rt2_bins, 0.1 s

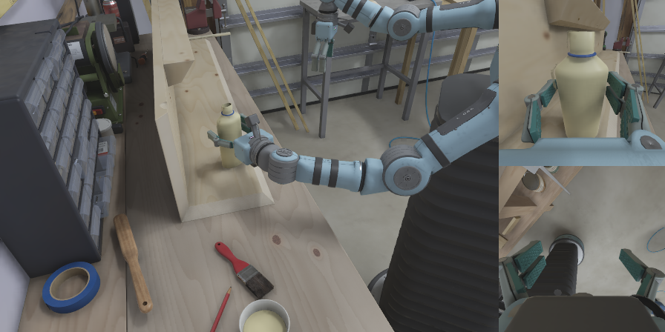R 553 -212 1126, 0 0 -100, 0 -100 0, 120. L 663 274 1131, 86 -50 -8, -50 -87 0, 84. Camera 239 951 1635, 38 -69 -62, -90 -44 -6

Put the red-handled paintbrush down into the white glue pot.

0 128 128 128 128 128 128 0 125 130 129 130 128 126 77
